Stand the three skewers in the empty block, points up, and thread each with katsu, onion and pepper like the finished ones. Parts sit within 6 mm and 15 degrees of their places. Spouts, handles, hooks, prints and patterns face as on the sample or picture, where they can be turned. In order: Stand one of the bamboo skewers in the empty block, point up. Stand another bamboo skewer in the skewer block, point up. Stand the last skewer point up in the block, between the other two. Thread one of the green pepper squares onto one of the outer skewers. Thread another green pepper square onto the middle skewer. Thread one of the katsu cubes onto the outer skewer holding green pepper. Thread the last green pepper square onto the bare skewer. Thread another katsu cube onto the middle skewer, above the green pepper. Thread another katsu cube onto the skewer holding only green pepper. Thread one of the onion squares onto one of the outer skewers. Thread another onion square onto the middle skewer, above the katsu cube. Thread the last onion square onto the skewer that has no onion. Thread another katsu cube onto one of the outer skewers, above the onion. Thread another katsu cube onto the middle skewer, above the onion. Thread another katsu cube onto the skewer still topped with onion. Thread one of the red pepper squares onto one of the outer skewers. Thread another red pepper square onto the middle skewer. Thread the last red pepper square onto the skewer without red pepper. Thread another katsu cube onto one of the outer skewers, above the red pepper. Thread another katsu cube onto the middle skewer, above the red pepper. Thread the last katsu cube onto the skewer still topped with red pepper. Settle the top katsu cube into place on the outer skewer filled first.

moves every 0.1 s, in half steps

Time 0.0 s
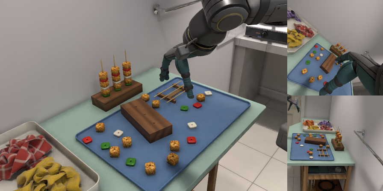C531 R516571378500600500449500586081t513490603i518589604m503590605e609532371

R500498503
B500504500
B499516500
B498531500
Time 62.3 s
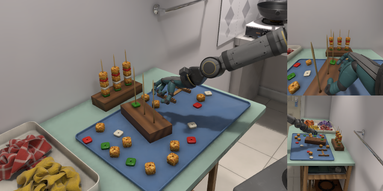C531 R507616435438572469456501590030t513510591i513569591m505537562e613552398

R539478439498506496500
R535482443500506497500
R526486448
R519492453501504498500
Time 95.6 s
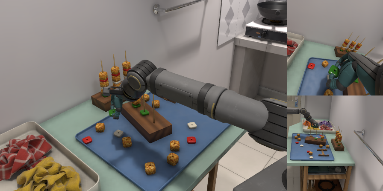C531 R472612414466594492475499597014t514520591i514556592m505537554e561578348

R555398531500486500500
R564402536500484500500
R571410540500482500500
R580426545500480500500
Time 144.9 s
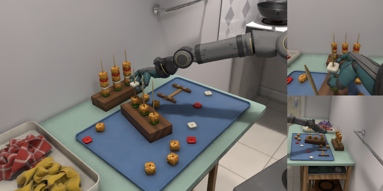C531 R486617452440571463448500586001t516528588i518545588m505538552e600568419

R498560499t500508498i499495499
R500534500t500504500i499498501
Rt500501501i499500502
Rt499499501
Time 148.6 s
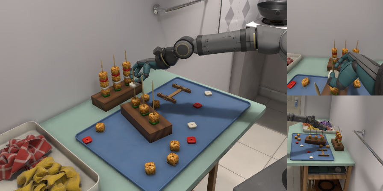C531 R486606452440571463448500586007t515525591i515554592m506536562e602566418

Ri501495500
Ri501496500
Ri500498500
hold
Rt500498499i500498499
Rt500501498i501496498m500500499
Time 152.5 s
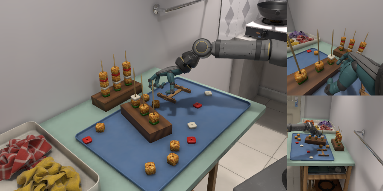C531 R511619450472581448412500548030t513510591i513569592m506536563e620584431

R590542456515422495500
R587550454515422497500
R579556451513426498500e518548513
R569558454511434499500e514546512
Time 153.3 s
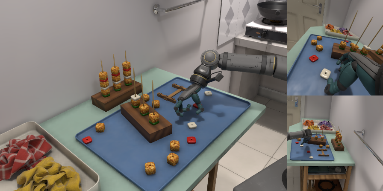C531 R535635436510588454403500478030t513510591i513569591m506536563e627598434

hold
hold
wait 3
R503512490498498499500t500503499i500495500
R505526478498496499500
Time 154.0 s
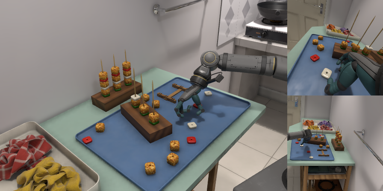C531 R535636435511588454403500477029t513511591i513568592m506536563e627598434

R508536472t501506500i501495500
R507538477500496500500i501495500
R505530485t500504500i500495500
R502520494i500495500
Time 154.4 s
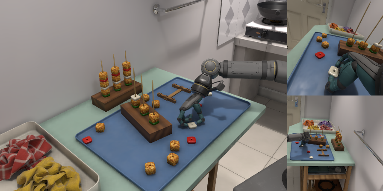C531 R536642431512588454403500474021t514516591i514562592m506536563e629600434

R501508498i501495500
Rt501502500i501495500
Rt501503500i501495500
Rt501504500i500497500
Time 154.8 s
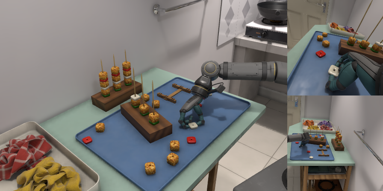C531 R537644430512588454403500474016t514518590i515556592m506536563e629601434

Rt500502500i500498499m500500499
Rt499504499i500496498m500500498
Rt500506498i501493497m500500497
Rm500500497
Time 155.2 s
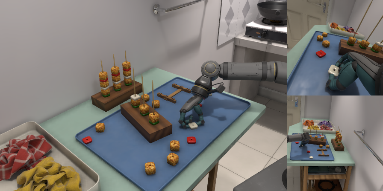C531 R537644430512588454403500474014t514520591i514556592m506536561e629601434

Rt500507498i502491497m500500497
Ri501492497m500500497
hold
Rm500500497
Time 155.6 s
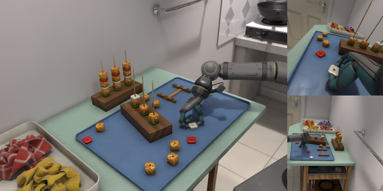C531 R537644430512588454403500474014t515520591i514556592m506536558e629601434

hold
hold
R496484502500502500500m500500498
R492464503500508500500
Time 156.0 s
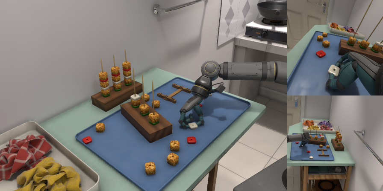C531 R537643430512588454403500474014t515520591i514556592m506537555e629600434

R481438510501520498500t499505498m500501498
R467422517501532496500t499503498i501495498e496456489
R452408525501546496500t499502498m500501500
R443404527501556496500m500500501
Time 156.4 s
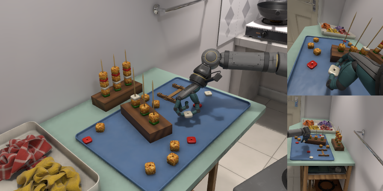C531 R532632433508588454401502488014t514520591i514556592m506537553e628593433

R434402531501562496500m500500502
R430404530500564497500i501494498
R427406530501566498500t499503499i501493498m499500500
R426408528502566501500t499504498i501492497m500500499e454422455
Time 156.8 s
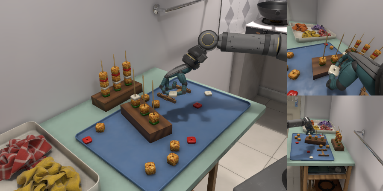C531 R518613439490588454405505531014t514520590i514556592m505537555e622578427

R424410524502568501500m500500498e448424447
R423412519502568501500t500506498i502491497e439426439
R426418513503568503500e435430431
R431426510503564505500
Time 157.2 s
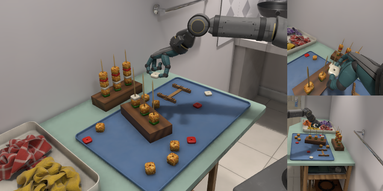C531 R504597443472589464427505568014t513520591i515556592m505537553e611564416

R445444506505554507500i501491496
R459460502503538505500
R477480502503522503500
Rt500504498i501493497
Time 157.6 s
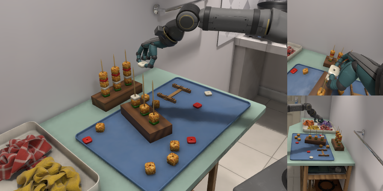C531 R495588444461588474447501585014t513520591i515556592m505537553e602558408

R499500502502502501500t500502499i501495498
Rm500500501
R502500501m500500502
hold
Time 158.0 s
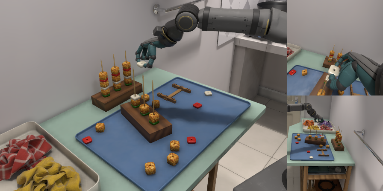C531 R494588444460588475448500585014t513520591i515556592m505537554e602558408

hold
R502502494t500504498i501493497
R505506485i501492497m500500499
R504508480500502500500
R504508480m500500498
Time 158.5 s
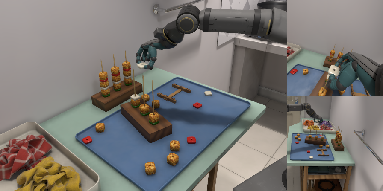C531 R495589442460588476448500585014t513520591i515556592m505537554e603557406

R503510484
R502512491
R503512497
R502514501
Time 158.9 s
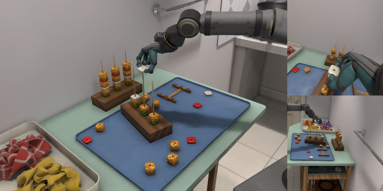C531 R495591440460588476449500586014t513520591i515556592m505537553e604556405

R502516501
R502520501
R500522500
R500524500
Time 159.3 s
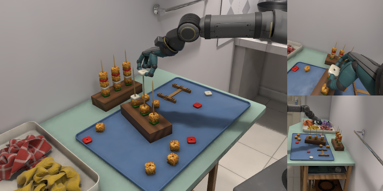C531 R495594440460588476449500586014t514520591i515556592m505537553e604556405

R500526500t500506498i501492497
R502526501t500507497i501490496
R500518503496500505500t500508497
R500508503492500512500t500510496i502488495
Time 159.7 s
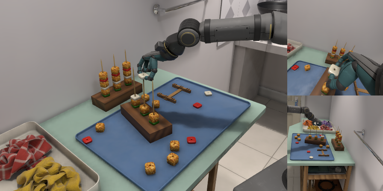C531 R495598439459588476448500586013t515521591i514556592m505537553e604556405

R500504503486500520500t500511496i503487494
R502504501484500525500
R502502501482500527500i502487494
R502502501484500525500
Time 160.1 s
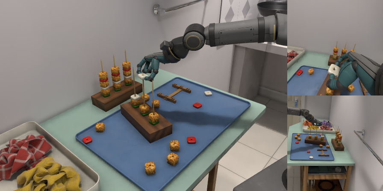C531 R495598439449580469449500586013t514521591i516556592m505537553e609557407

R500502503487500521500
R500504503491500513500
R500516500495500509500
R500530500
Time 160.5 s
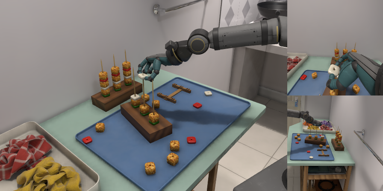C531 R495597439440572464449500586013t514521591i515556592m505537553e612558409

R500546500
R497552500
R497554500
R497556500
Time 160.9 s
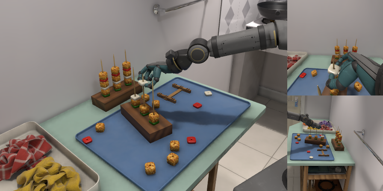C531 R494605439439570464449500586013t515521591i515555591m505537553e611559410

R500556500
R500556500
R500554500
R500556500
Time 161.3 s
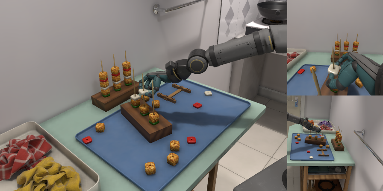C531 R494613439439570464449500586013t515521591i515555591m505537553e609559410

R500556500
R500554500
R500548500
R500540500
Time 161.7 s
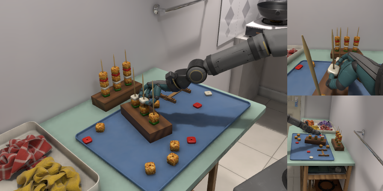C531 R494622439439570464449499586013t515521591i515555591m505537553e606560411

R500528500
hold
hold
Rt498511495
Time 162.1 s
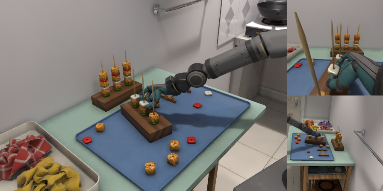C531 R494625439439570464449500586013t515521591i515555591m505537553e605560411

hold
Rt499509497i501490497
R500504500t500503499i501496499
R499500502t500499500i500501500
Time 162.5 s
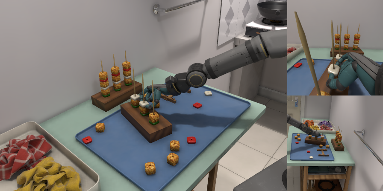C531 R494625439439570464449500586013t515521591i515556592m505537553e605560411

Rt500498500
Rt499497500i499501499
Rt499497500i499501500
R502498501t499494501i499506500m500500501
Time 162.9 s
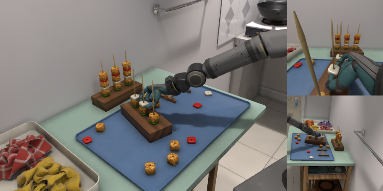C531 R494625439439571464449500586017t515518591i515558591m505537553e605560411

R510488506t498491500i499511500m500499505
R521478513498502499500t498493500i499510500m500500505
R538470527499512492500i499506500m500500505
R551470539497528485500t499499500m500500505e519468453
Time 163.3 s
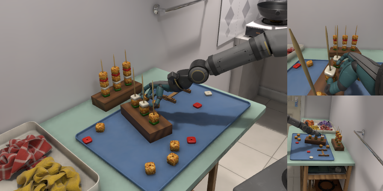C531 R497622441439571465451501587030t513510591i513568591m505537558e608560411

R565474550497546476500
R577480558495562469500m500500503
R581486559493570468500
R583490560491576471500
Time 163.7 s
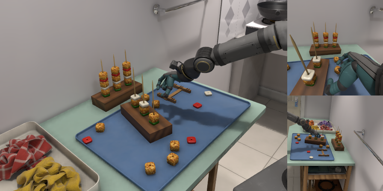C531 R510618451443581482483510598031t513510591i513569591m505537562e606552395

R582494557492578475500
R584500556493580478500
R583506550496582480500
R583512547497582482500
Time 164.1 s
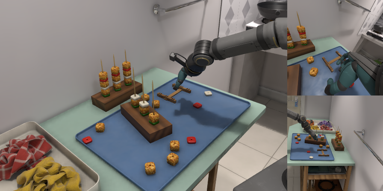C531 R526618462452587504534514593031t513510591i513569591m505537562e602550390

R581518543499582483500
R580522539500582484500e480518541
R577528537499582486500
R574532537499582486500
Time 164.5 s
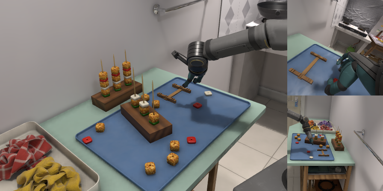C531 R541622469468591524576510564031t513510591i513569591m505537562e599553396

R571538540498582487500
R569542543498580487500
R564544542496576489500
R557546538496570489500
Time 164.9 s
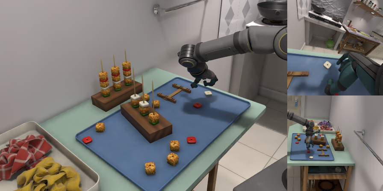C531 R555629477490594534598504518031t513510591i513569591m505537562e593561408

R544542532498556490500
R532534525500540494500
R517520514500522497500
hold
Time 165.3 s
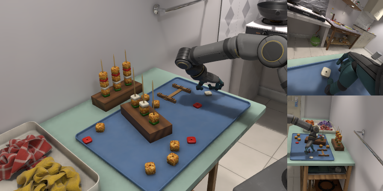C531 R562636481503594533599500489031t513510591i513569591m505537562e588569416

hold
hold
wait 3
R502510510t501504499i501495500
R504524520500498500500
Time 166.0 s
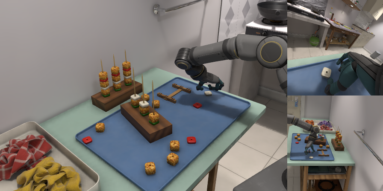C531 R562636482504594533599500489030t513510591i513568591m505537562e588569416

R503536524t500504500i500495500e499522520
R503538521503498500500t500505500i500495500e499522520
R502528513i500495500
R502518507t501503500i501495500
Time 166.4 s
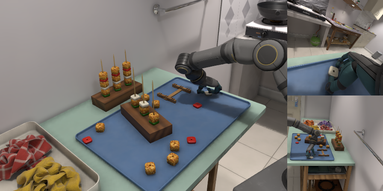C531 R562643486504594534599500490021t513516591i514561591m505537562e588573419

R500508500i501495500
Rt501502500i501495500
Rt500503500i500495500
Rt499500500i500499500
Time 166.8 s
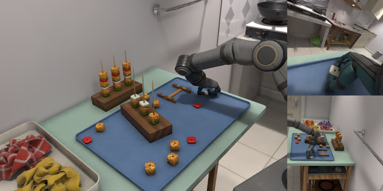C531 R562644486504594535599500490016t514518591i515556592m505537562e588573419

R502500501t499503499i500498499m500500499
Rt500506498i501495497m500500497
Ri501494497
Rt500506498i501492497m500500497
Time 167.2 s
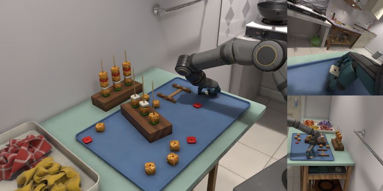C531 R562644486504594535599500490014t514520590i514556591m505537560e588573420

Ri501493498m500500497
Rt500503499i501495499
Rt500502499m500500497
R500496500i501494498
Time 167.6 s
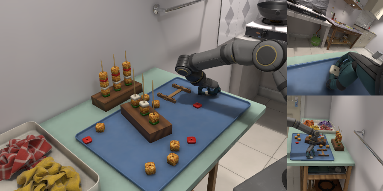C531 R562644486504594535599500490014t514520591i514556592m505537557e588573420

R497482497499494502500t500504498i501493497m500500498
R489462491499486502500m500500498
R475440476496468502500
R462424462496452502500m500501498
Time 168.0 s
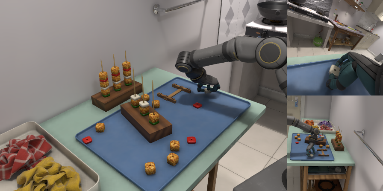C531 R561640485501594534600501495014t515520591i514556592m505537554e589569417

R446416449493434502500t499505498i501492497
R439416439493426502500t500506497i502491496
R434420436493420502500t500507497i502490496
R431424433495418503500t500509497i502488495
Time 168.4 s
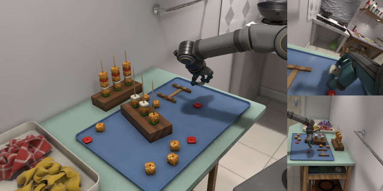C531 R549623474485595527591503542014t515520591i515556592m505538553e594558404

R429428432496418502500t500510496i502487494
R426432429497418500500t500511496i502486494
R425436428497418500500t500507497i502490496
R423436426499418502500t499504498i501493497
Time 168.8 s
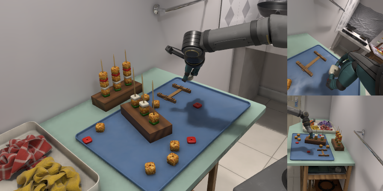C531 R535610460474596514558504581014t515520591i514556592m505538553e599551390

R423438424499418502500t499505498
R424438422500418503500
R424440422502418504500
R426442423503418505500t500506497i502491496
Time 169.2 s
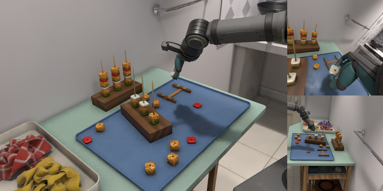C531 R520599446469595499510504599014t514520591i514556592m505538553e602548381

R428444428503422505500t500507497i502490496
R434450433503428505500t500509496i502489495
R448460447503442505500t500510496i502487494
R463472460503458505500t500511495
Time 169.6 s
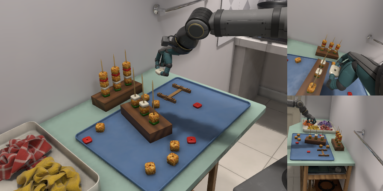C531 R509591434470595488469502595014t514520591i515556592m505538553e603548378

R481484479502478504500t500509496i502488495
Rt500505498i501492497
R500498500499498502500t500504498i501493497
hold
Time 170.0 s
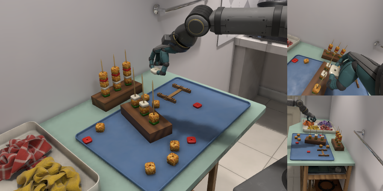C531 R505588430469594485456500590014t514520591i514556592m505538553e603548378

hold
hold
hold
R495502496500498500500
R489506491
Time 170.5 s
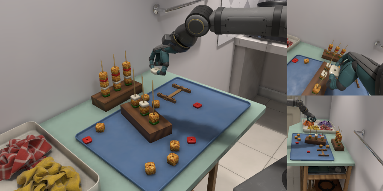C531 R505588430469594485455500590014t514520591i514556592m505538553e603548378

R486508485500496500500
R488510487
R492512491
R495512496
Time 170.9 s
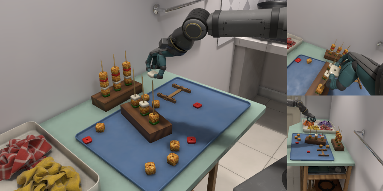C531 R503590427470594485454500589014t514520591i514556592m505538553e602548379

R498514499
R500514500
R500518500
R502520501
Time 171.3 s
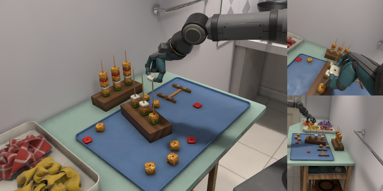C531 R502593427470594485454500589014t514520591i514556592m505538553e602548379

R502522501
R502524501
R502526501498500499500t499505498i501492498
R500530503t499507497i501491497
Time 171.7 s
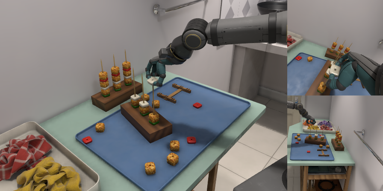C531 R502596427469594485454499589014t514520591i514556591m505538553e602548379

R500534503t500508497i502490497
R502540501t500509497i502488496
R502546501t500510496i502487495
R502548501t500511496
